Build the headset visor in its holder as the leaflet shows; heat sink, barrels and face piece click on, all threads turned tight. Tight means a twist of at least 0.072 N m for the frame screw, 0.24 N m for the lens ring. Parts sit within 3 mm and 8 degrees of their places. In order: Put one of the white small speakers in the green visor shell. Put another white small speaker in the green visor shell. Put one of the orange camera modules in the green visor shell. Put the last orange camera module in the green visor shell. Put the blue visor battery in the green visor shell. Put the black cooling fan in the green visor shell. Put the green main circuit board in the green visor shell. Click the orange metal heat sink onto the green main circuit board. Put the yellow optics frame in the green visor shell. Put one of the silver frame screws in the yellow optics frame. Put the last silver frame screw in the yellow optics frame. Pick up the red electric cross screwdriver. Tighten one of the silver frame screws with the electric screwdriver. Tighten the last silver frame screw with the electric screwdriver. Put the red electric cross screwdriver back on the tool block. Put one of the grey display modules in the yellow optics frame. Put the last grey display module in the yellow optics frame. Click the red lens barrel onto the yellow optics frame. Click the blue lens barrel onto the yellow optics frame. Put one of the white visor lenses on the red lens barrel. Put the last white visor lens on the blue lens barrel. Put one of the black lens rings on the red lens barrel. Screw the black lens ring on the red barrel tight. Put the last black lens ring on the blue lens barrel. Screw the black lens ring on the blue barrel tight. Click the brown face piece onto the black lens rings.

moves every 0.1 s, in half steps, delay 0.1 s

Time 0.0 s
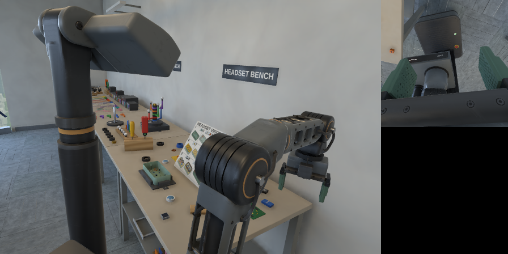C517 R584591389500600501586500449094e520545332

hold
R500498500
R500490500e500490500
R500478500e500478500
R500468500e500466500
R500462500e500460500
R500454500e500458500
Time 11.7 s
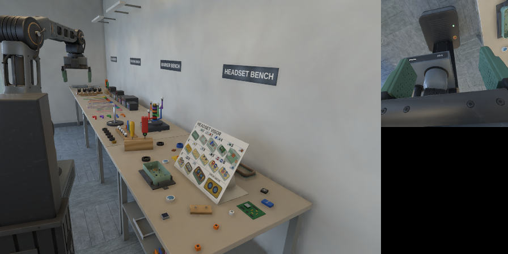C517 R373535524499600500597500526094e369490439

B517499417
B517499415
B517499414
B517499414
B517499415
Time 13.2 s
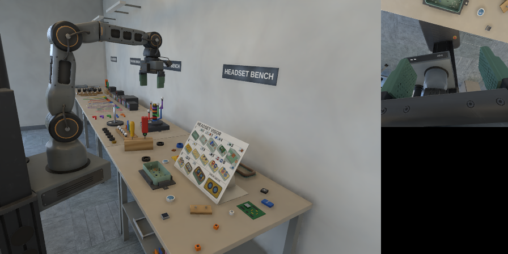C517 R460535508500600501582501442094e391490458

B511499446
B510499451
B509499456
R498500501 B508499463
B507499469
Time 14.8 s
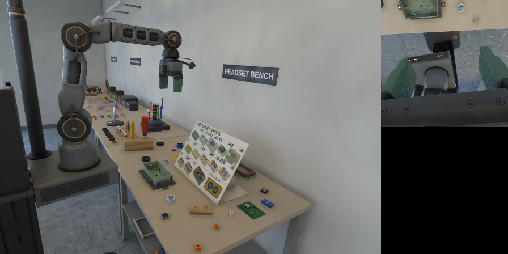C517 R481536489500600501562500422094e400489459

R419516553497504504500
R404518563497506504500
R396520566496506506500
R395520567496504506500
R395520569496504506500
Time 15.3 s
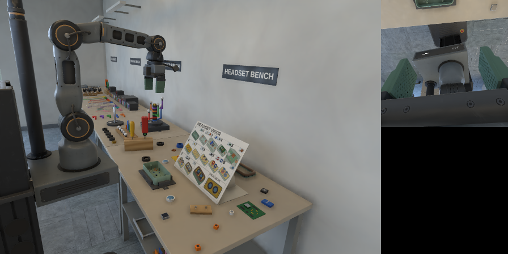C517 R456540505496600497559500419094e391489454

R395520569496506506500
R397520568497506508500
R400518565497506508500
R420514551498504505500
R445510537500502504500
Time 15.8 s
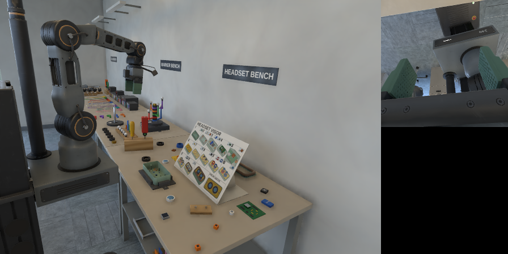C517 R428546523491599493555499416094e392489453

R474506519
hold
hold
R500500500
hold
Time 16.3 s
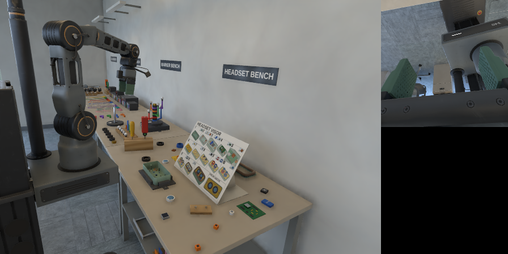C517 R423547527489599493554500416094e392489453

hold
R508482494498506501460
R522474485497514504460
R549506468498528505460
R573544453497540508500
R585562445495546509460
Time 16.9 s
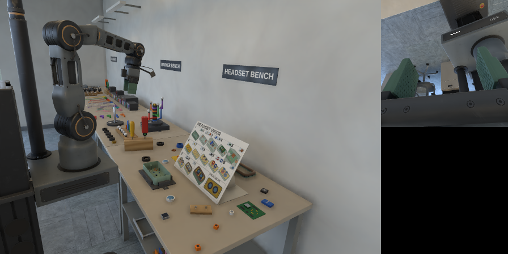C517 R433548520484598494536501407079e392489454

R585564445496548511460
R585564445498548510464
R585564445498546510500
R585564447498546510500
R585564447500548509500
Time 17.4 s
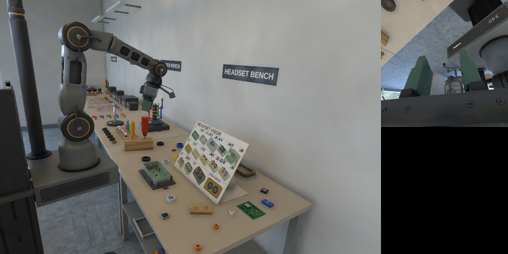C517 R457566505472596502492500400034e402490461

R587564446502548508500
R587564446502548508500
R588564448504548509500
R589564449504548509500
R588566448505548506500
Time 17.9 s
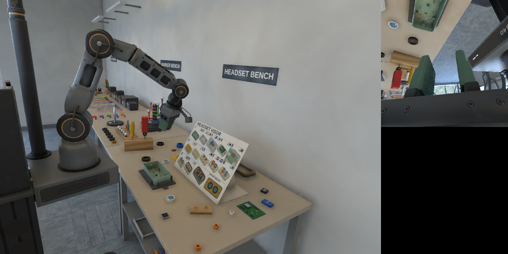C517 R481583491467592520448500414034e424496463

R588566448505546506500
R588564448507546506500
R591564449507548506500
R591564449507548506500
R593564448509548505500
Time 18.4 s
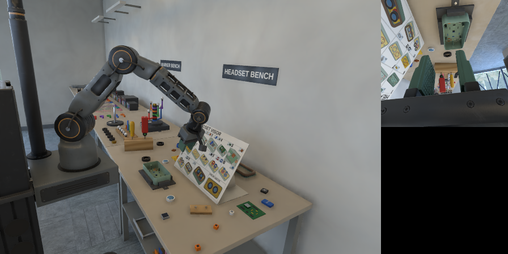C517 R505601476474588539416500446034e447510456

R593564448511548504500
R593564448510548502500
R594566447509550500500
R595566449509550500500
R594566447511548499500
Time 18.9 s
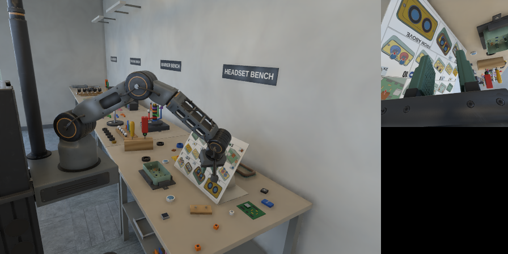C517 R530618461493583555401500488034e462531445

R594566447511548499500
R583566452510542498500
R569566463507534497500
R539560479504520498500
R514550496
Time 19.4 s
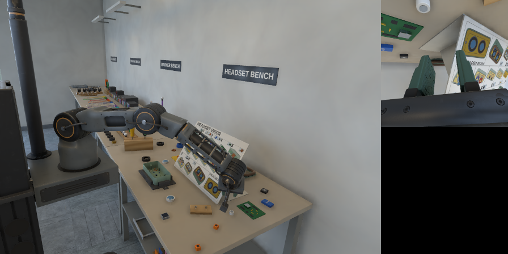C517 R549635450513579561402499522034e469557437

R504528503499502498500
R501510502
hold
hold
hold
R511510499500518500500
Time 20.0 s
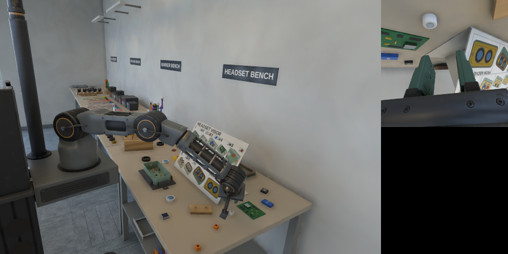C517 R549639450514579560403500522034e470560437

R520524500500534500500
R520534500500534500500
R516540497499528498500
R510540498499516498500
R502534499500506500500
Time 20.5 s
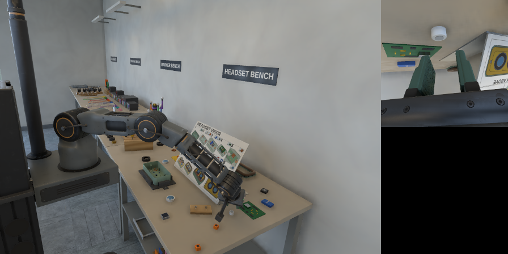C517 R554647449528579555411500546034e470563438

R500520500
hold
hold
hold
R500500500500500500483
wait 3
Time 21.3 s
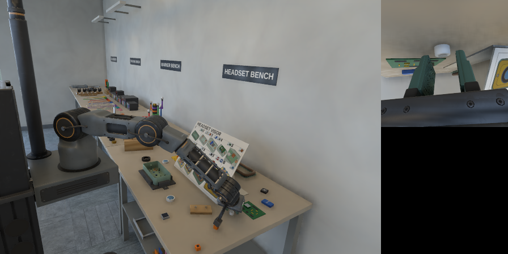C517 R554651449529579554412500547034e470565438

hold
hold
hold
hold
R490476507500496500500
R476452516498492501500
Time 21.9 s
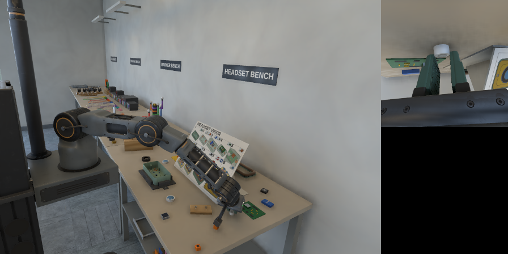C517 R553651450529579555412500547019e470562438

R445444534496482502500
R416450553497472504500
R403450561498468505500
R401450562496466506500
R401452562495466504500
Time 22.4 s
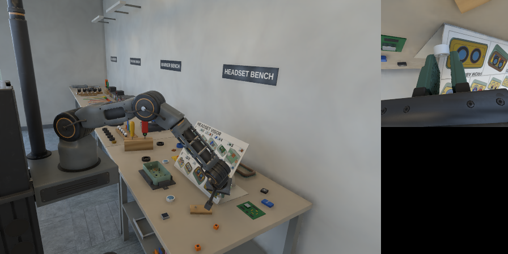C517 R534636461515581557404499527019e464536444

R399456563495466504500
R397462564494466505500
R396468565494464505500
R394476565495464504500
R394484565495464504500
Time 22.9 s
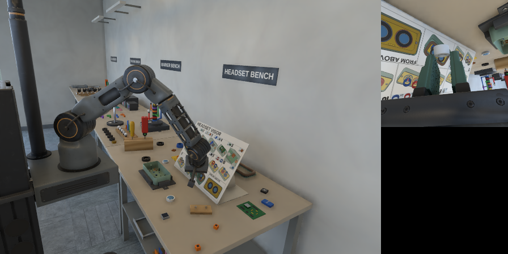C517 R507625479494584554400497495019e454517455

R396492565493464503500
R394498565493464503500
R394502565495464503500
R398508561495466503500
R414526552495470503500
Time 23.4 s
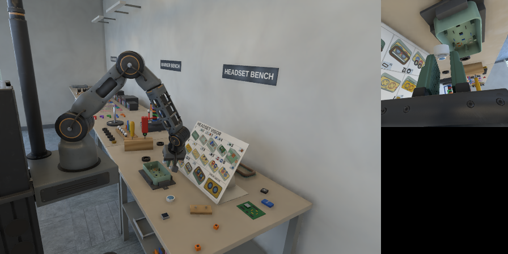C517 R478624496476587544407493463019e444509467

R430544544496476502500
R454556528498484501500
R476560514500492500500
R492556506
R499544503
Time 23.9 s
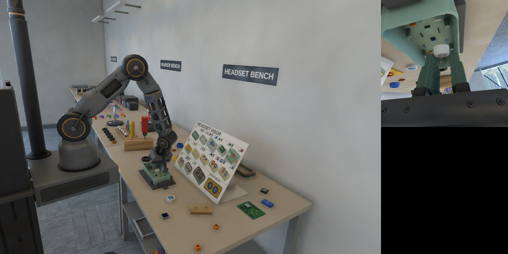C517 R464638505469588537415492449019e450516476

R500524500500500500500
hold
hold
hold
hold
R503508492
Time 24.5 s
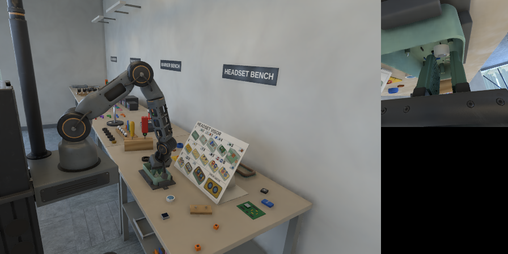C517 R464642505469588537415492449019e451519476

R505518487499500498500
R505522491
R501522497
R500516500
R500508500
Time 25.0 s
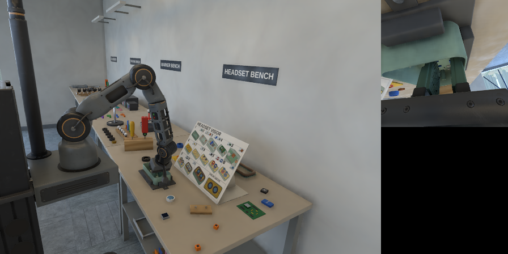C517 R464647503470588536415492449019e455522476

R501504502
R502502504
hold
hold
R500500500
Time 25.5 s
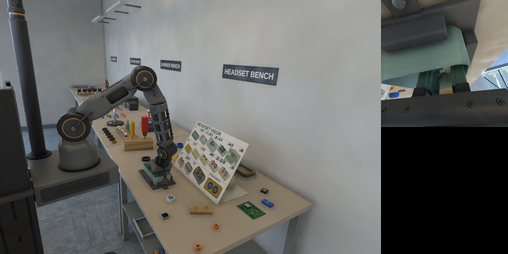C517 R465648503470588536415492449019e455523477

hold
hold
R500500500500500500503
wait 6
R500468500
R500438500
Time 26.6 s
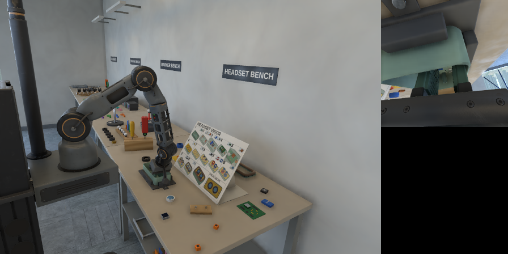C517 R465647503470588536415492449022e453521476

R499430498
R497442499
R500466500
hold
hold
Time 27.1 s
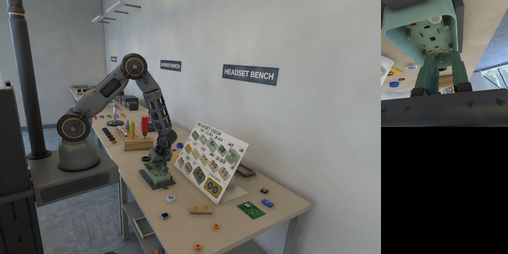C517 R464633503470588536415492449022e446512474

hold
B501500500
B510500500
B524500500
B537500500
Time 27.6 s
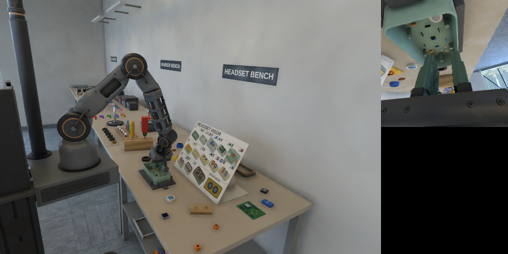C517 R466633505470588537415492449022e450512477

B540500500
B531500500
B516500500
hold
hold
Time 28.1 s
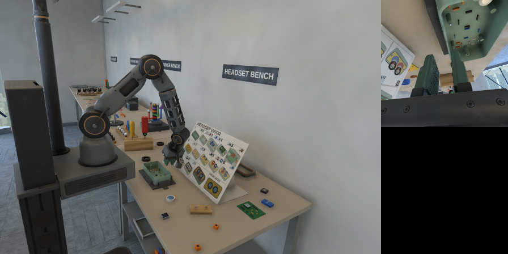C517 R479633515470588536415492449022e460512485

hold
hold
hold
hold
R501476511500502500512
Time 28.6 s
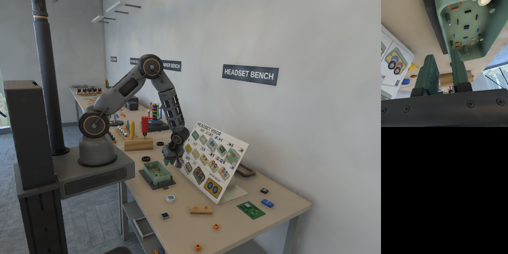C517 R479633514470588536415492449022e460512485

R502456528502508499500
R502462565504518500500
R505480604505528502500
R508488625506532499500
R508490625508534498500
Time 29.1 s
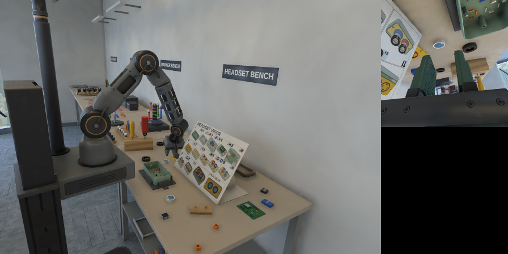C517 R480625535478587544406494466034e453509492

R511488623508536498500
R518490624508536498500
R529490623508536498500
R537488622507536497500
R546488617507536497500
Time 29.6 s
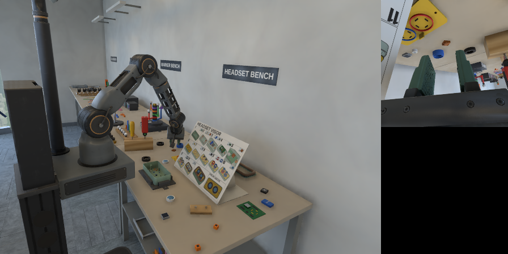C517 R486622569496584554400496498034e449514506

R555488613507536497500
R564488609506536495500
R569488605506536495500
R572492601505534496500
R573498594505534496500
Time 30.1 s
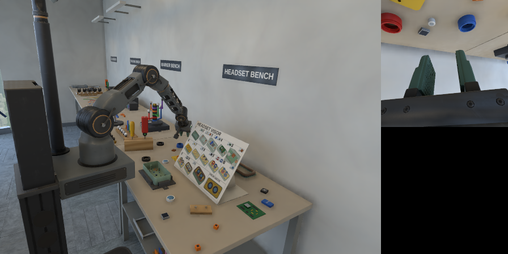C517 R502620598517581557405499530034e451527519

R562518581505530496500
R550542565505524496500
R532562540503514496500
R517568518503508496500
R507562506501504497500
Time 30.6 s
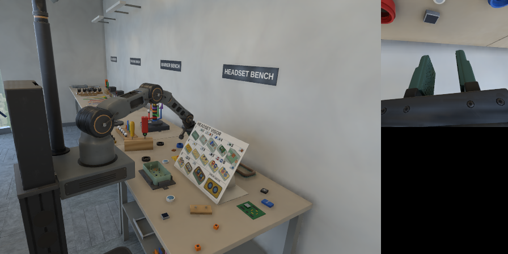C517 R513631613529579555412500547034e454549528

R503552501
R502532499
hold
hold
hold
hold
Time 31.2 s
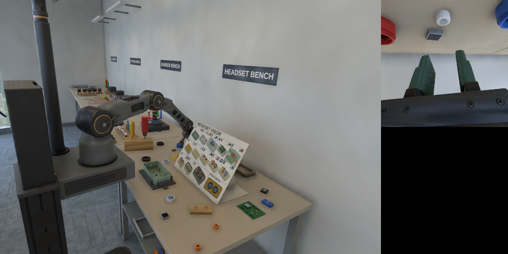C517 R514638613530578554412500547034e455555529

R498518505
R495536509
R495544509
R498540505
R498536501
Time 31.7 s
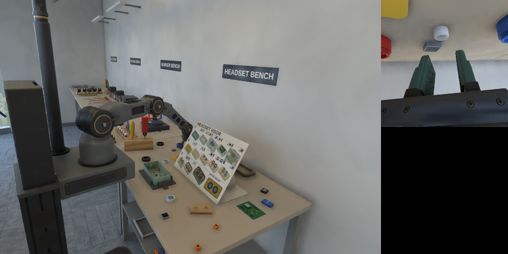C517 R513647615530579554412500547034e455563530

R498530501
R500516500
R500504500
hold
R500500500
R500500500500500500483
hold
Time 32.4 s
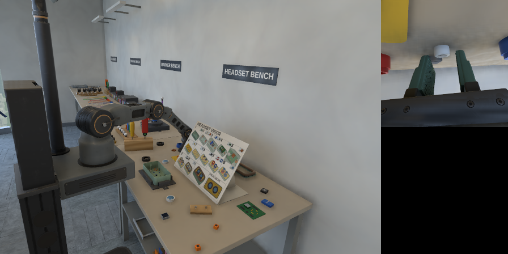C517 R513651615530578554412500547034e455567530

hold
hold
hold
hold
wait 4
R488478497500490500500
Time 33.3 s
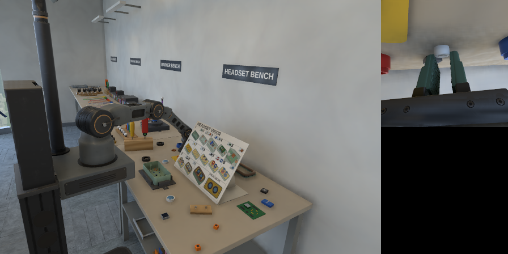C517 R513651615530578554412500547019e455567530

R471460494498476501500
R453466489498462501500
R440484486498454501500
R436490486497448499500
R421488482497436499500
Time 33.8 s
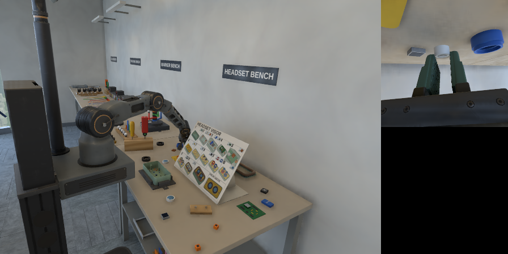C517 R502644612512579560402501519019e454552528

R402486475497422499500
R392486471496414497500
R386486469496410497500
R388484464495408498500
R395484459496408497500
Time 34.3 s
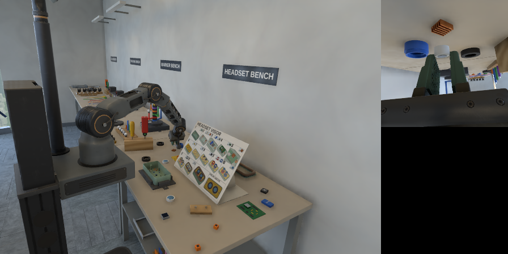C517 R474640605471581551416503446019e451543528

R405486454496408497500
R415486447498408496500
R429484438498410496500
R442484432498410496500
R454486425500408496500
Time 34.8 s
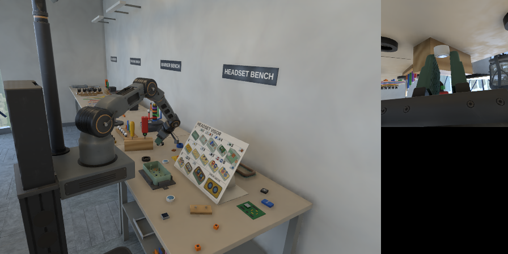C517 R451636591446584512485505401019e444538530

R465486417500408496500
R480484410501410497500
R492484407501410497500
R504484401501410497500
R514484394501410497500
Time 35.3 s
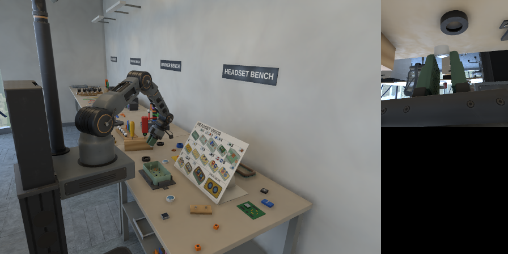C517 R444632568457586471565507424019e438528528

R521484389504408498500
R524484391504408498500
R527484392502408499500
R528484394502408499500
R527496401503414501500
